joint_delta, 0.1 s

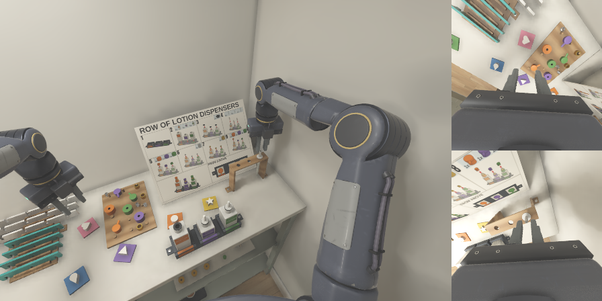R joints 2 40 9 66 -27 78 12, 579 -238 178, 0 0 -100, 0 -100 0, 17. L joints 8 16 -4 94 -20 66 47, 441 351 182, 0 0 -100, 78 -62 0, 35. Torso joints 529. Base. Camera 54 -14 697, 71 -13 -69, -17 -98 0

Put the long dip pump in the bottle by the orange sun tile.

R501501499504499494501500 B500500500
